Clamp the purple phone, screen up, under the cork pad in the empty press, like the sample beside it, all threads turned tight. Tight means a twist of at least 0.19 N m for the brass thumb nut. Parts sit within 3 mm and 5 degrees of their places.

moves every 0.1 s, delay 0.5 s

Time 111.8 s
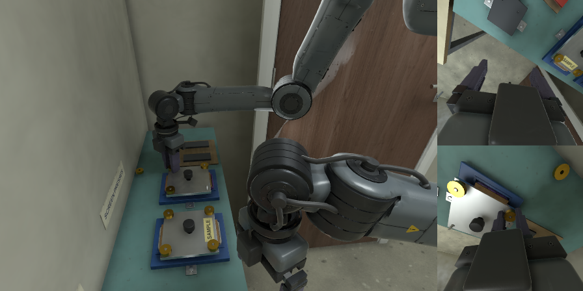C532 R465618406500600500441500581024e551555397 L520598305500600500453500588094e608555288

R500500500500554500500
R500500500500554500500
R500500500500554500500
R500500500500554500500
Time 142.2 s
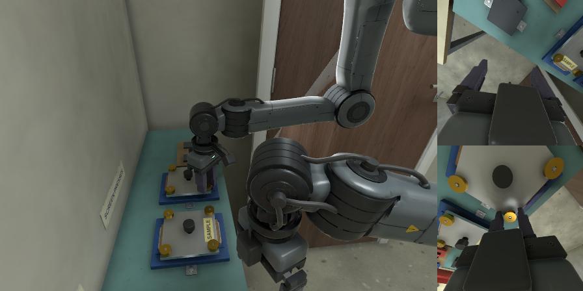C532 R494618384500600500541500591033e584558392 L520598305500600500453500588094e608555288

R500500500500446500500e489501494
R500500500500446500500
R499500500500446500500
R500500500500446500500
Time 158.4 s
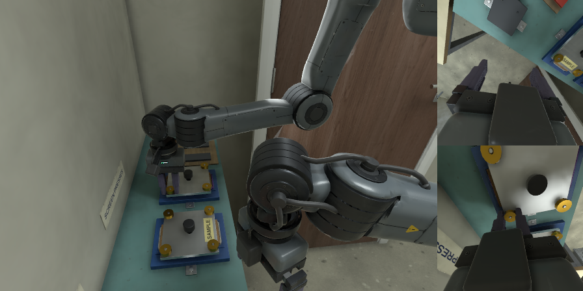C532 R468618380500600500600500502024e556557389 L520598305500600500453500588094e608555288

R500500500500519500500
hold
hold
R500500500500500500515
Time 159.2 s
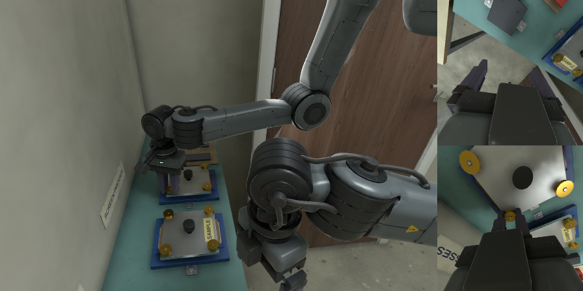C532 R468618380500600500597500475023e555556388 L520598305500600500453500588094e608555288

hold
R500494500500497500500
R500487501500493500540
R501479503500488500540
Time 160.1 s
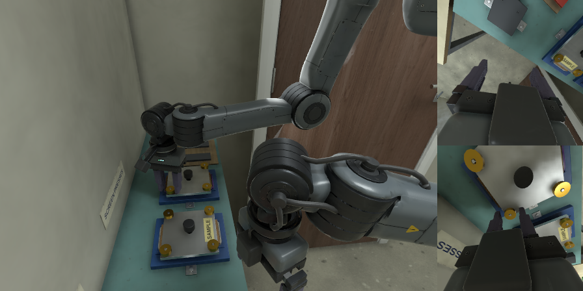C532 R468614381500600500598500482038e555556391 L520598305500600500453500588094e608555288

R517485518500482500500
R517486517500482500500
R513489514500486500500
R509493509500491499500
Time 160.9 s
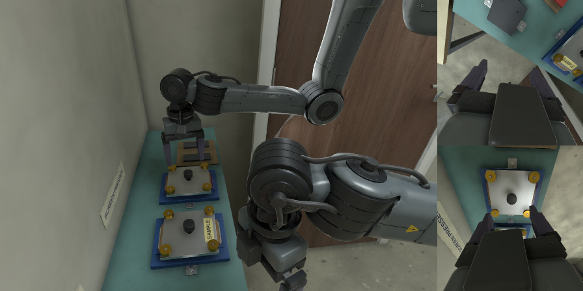C532 R480598393500600500593500537080e569558398 L520598305500600500453500588094e608555288

R500500500
hold
hold
hold
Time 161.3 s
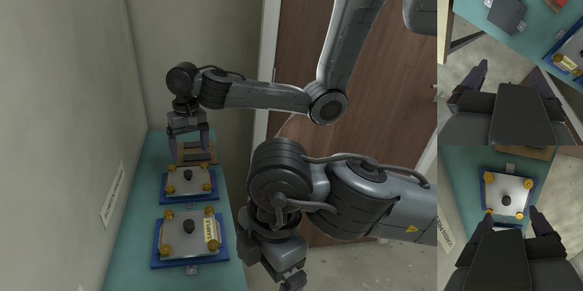C532 R482596395500600500590500543080e570558398 L520598305500600500453500588094e608555288

hold
hold
hold
hold
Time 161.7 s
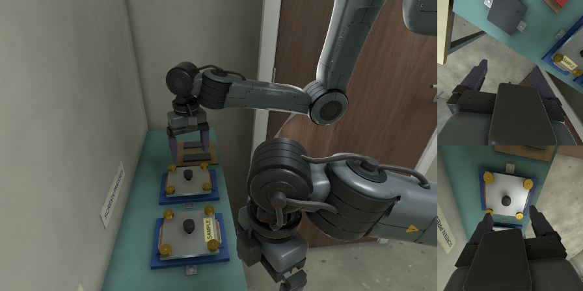C532 R482596395500600500590500543080e570558398 L520598305500600500453500588094e608555288

hold
hold
hold
hold
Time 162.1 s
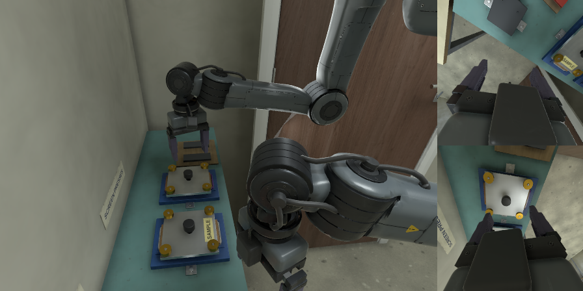C532 R482596395500600500590500543080e570558398 L520598305500600500453500588094e608555288

done
